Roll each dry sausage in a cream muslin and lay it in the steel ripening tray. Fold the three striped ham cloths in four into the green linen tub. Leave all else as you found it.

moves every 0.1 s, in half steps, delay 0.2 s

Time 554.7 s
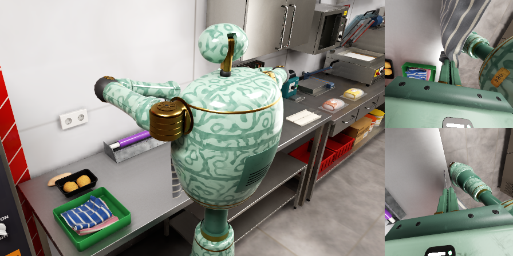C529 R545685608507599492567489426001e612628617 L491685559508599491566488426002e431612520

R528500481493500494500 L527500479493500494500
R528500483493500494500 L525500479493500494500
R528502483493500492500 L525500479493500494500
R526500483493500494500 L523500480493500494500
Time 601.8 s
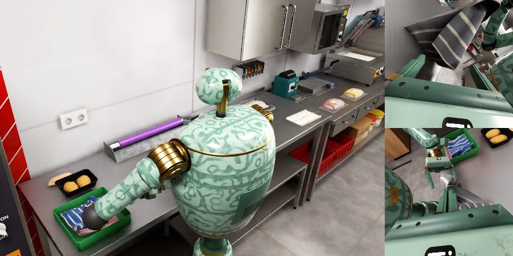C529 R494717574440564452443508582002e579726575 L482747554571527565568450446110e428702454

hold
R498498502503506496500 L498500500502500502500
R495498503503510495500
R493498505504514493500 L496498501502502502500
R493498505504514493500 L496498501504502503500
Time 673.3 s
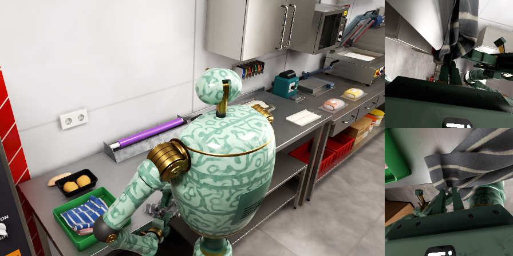C529 R479766538473593475572537559016e562726571 L486773532537508592504400508004e437710449

R507480508505500497505
R505472507505500495500
R502474509505498495504
R498476510508498493500
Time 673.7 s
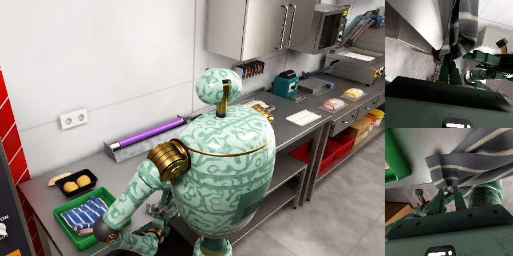C529 R480763539474594477572535560023e562726571 L486773532537508592504400508004e437710449

R496480509510496490504
R487482512511494488500
R479484514511494488504
R474486517512494490500
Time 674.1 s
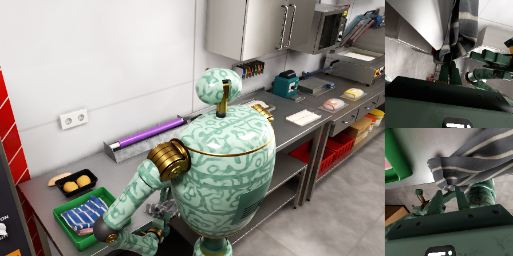C529 R479758541480596482573527563031e557725573 L486773532537508592504400508004e437710449

R470488516512494490504
R470490516510494490500e451480492
R470492516510494490503
R472498517512494490500
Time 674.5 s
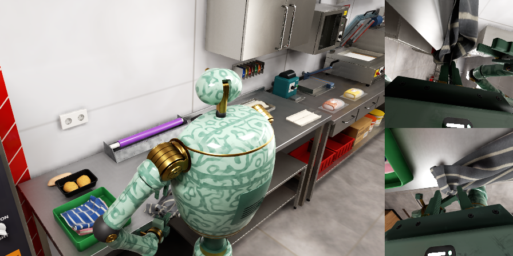C529 R473756544488599489572516568039e547721573 L486773532537509592504400508004e437710449

R474502515513494488503
R479504512510494490500
R483506511508494491500
R491504506505498495500
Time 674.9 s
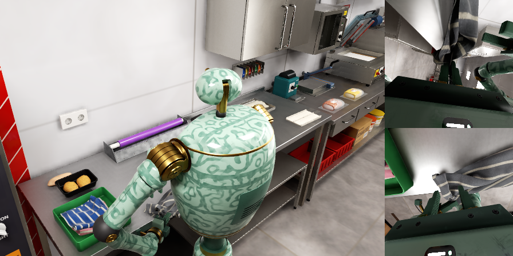C529 R468756547496600497570505572045e538716571 L486773532537508592504400508004e438710449

hold
hold
hold
R492504498500502500500
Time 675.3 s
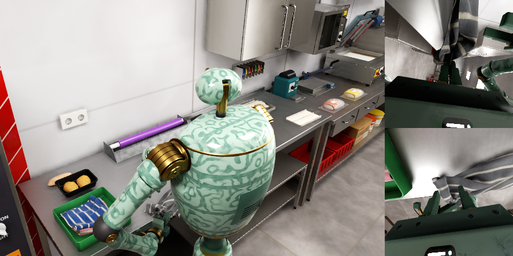C529 R466756548500600500569500573045e533714570 L486773532537508592504400508004e438710449

R484510497500504500496
R479512494500506500500
R481514494500506500500
R482516496502506500500
R484520497500506500497
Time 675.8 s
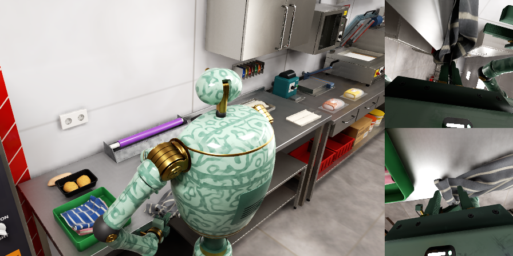C529 R464758548500600500570500571041e531713569 L486773532537509592504400508004e438710449

R489522496500506500500
R495522497
R496522497
R498524500
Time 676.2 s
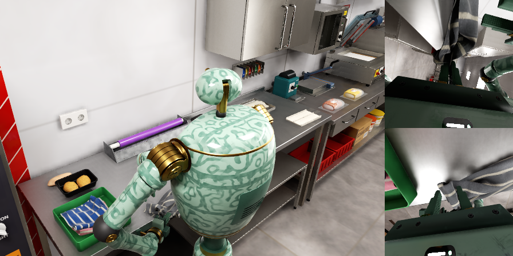C529 R460762547500600500573500568038e529711567 L486773532537508592504400508004e438710449

R498526498e498496508
R500528500e498494512
R500526502
R500524500
